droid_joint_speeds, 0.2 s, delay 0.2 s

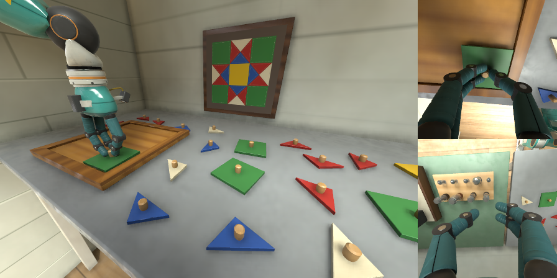R joints 99 116 -64 93 109 -104 -84, 375 -541 296, -1 0 -100, 0 100 0, 28, tips 0 -23 145, 12 22 147, -12 22 147. L joints 88 106 -90 128 -92 62 -44, 351 391 45, 0 0 -100, 6 -100 0, 3, tips 0 10 146, 12 -8 147, -12 -12 147. Torso joints 423. Base. Camera 185 41 209, 82 40 -41, 44 -90 0

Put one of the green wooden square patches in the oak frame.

[0.00, 0.00, 0.00, 0.00, 0.00, 0.00, 0.00, 0.77, 0.000, 0.000, 0.000, 0.000, 0.000, 0.000, 0.000, 0.000, 0.000, 0.01, 0.00, 0.01, 0.00, 0.01, 0.02, 0.01, 1.00, 0.000, 0.014, 0.010, 0.000, 0.000, 0.000, 0.000, -0.021, 0.009, 0.000, 0.000, 0.000, 0.00]
